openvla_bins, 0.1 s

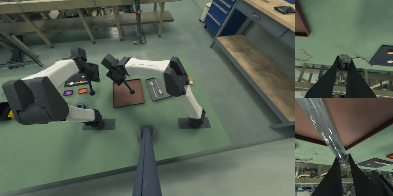R -195 -102 687, -47 5 88, -56 75 -34, 17. L -348 -120 688, -4 -5 100, -100 2 -3, 18. Camera 627, 0 -48 -88

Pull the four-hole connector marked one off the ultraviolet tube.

127 133 133 124 126 127 25 127 132 137 122 128 128 27
